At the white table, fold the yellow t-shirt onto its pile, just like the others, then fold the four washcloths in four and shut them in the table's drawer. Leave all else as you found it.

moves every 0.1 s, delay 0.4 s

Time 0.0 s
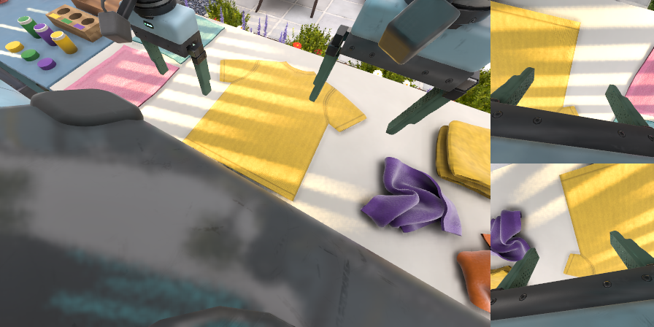C566 R540552294499600499415500552110e599508246 L466565328500600500414500551110e392496312 E531566

hold
E491496
E469485
E437470
E404453
E377440
E359432
E354430
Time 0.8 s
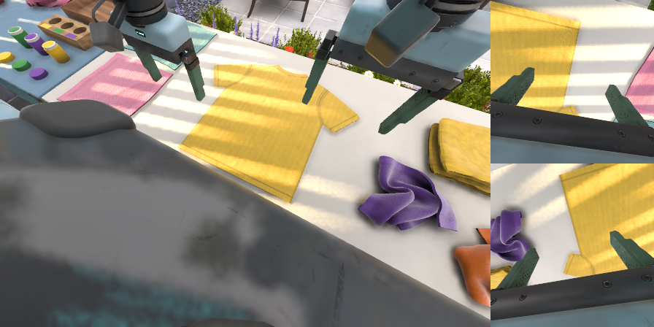C563 R534552297500600499409500542110e597509256 L456566323500600500409500541110e384497298 E525563

E361433
E381442
E411456
E447474
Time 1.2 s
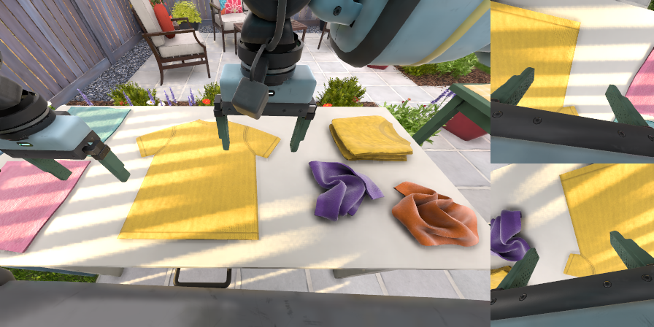C547 R494558302500600499401500487110e570514301 L415571282500600500401500486110e367502222 E493548

hold
hold
hold
hold
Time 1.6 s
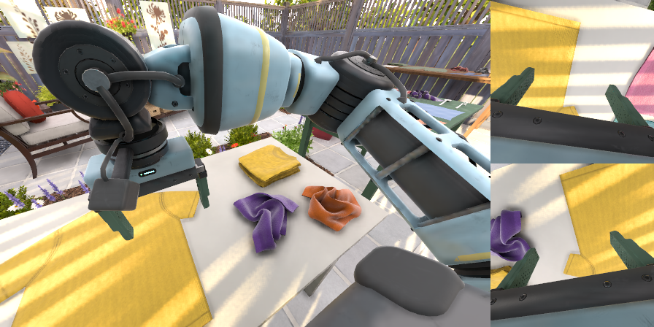C535 R464562291500600499416500446110e533519322 L401576239500600500416500445110e383507165 E467535

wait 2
E502500
E515501
E540503
E572506
E603508
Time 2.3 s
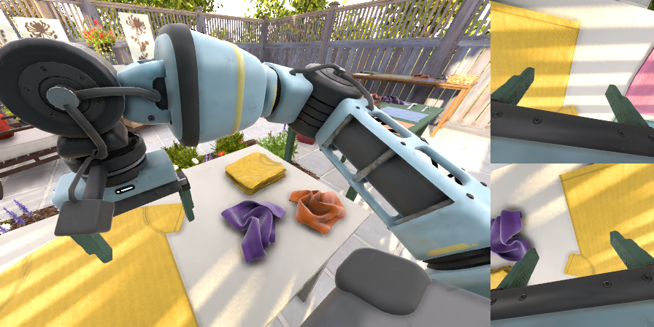C534 R462562289500600499417500444110e530519323 L401576236500600500418500443110e385507161 E466534

E629510
E646511
E652511
E647511
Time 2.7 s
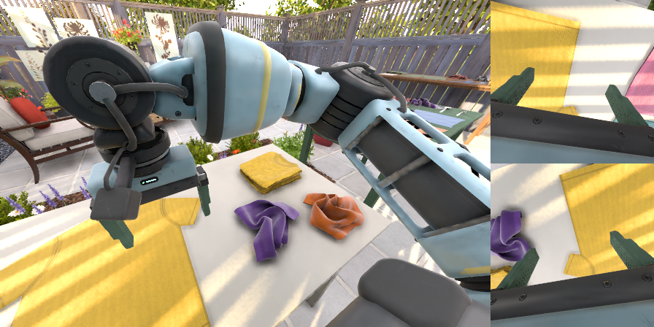C535 R475562295500600499408500460110e548519315 L404576254500600500409500459110e374507184 E477535

E632510
E607508
E575506
hold
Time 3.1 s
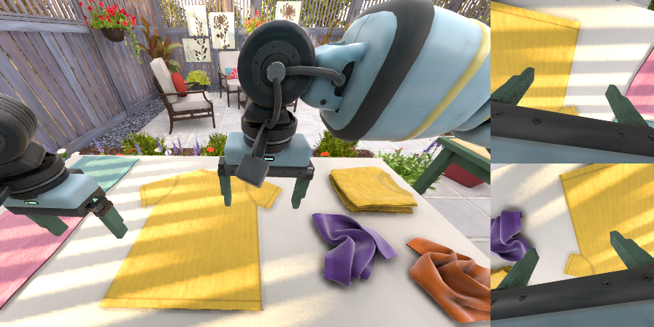C538 R519561297500600499402500521110e590518271 L437575305500600500402500520110e372506266 E512538

hold
hold
hold
hold
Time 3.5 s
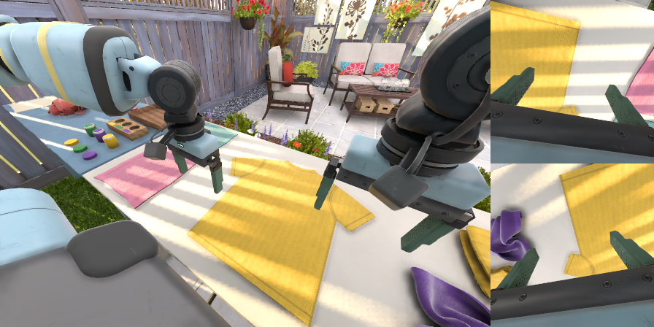C540 R547560282499600499421500562110e600517227 L477574325500600500421500561110e401505317 E538540

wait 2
R500499500 L500499500
R500493500e501505503 L500493500e501488496
R500485500e500506506 L500485500e502476493
R500478500e499501506 L500478500e501471492
R499475500501500499500e497495505 L500475500e500472493
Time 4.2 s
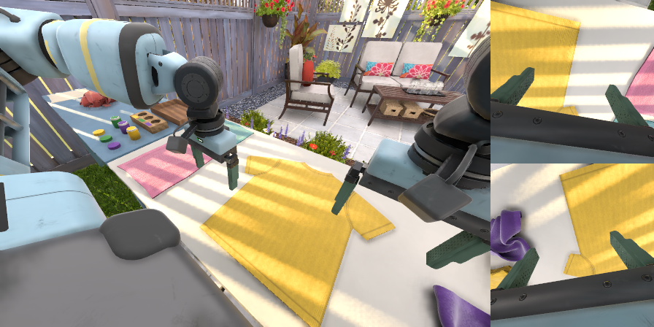C540 R549560280499600499424500565110e599517224 L481574325500600500423500564110e405505321 E540540

R499476500e497491503 L500476500500500500500e501473494
R500479500500500500500e498488501 L500479500e501475495
R501481500e498488500 L500481500e501476496
R500481500e497488501 L500482500500500500500e501476496
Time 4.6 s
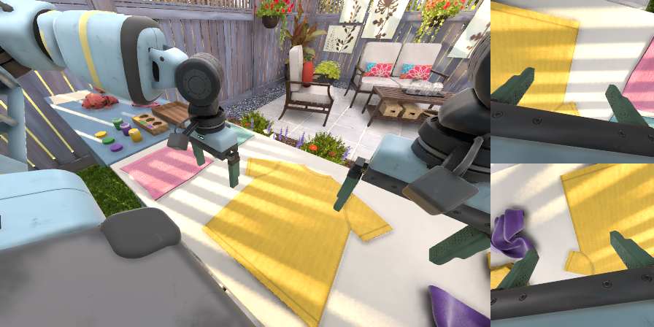C540 R550558282500600500424500565110e600523227 L482572327501600500423500564110e406500319 E540540

R499481500e497487501 L500481500e501476496
R500481500e497487500 L500480500e501476496
R501484500e497489500 L500483500e503477497
R500489500e498492500 L500490500e504478499
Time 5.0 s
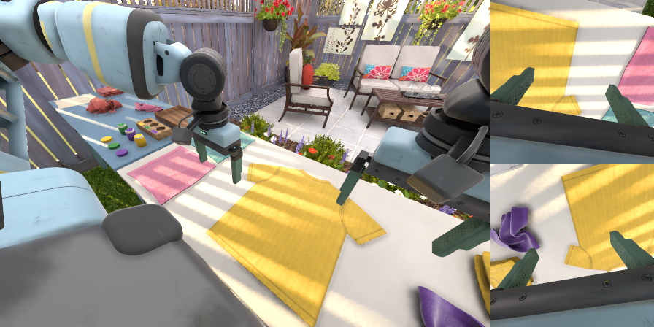C540 R552558283500600500424500565110e600526230 L483571328501600500423500564110e408498319 E540540

R500497501499500501500e499499500 L500498500
Re499504502
R501502500
L500498500500500500500
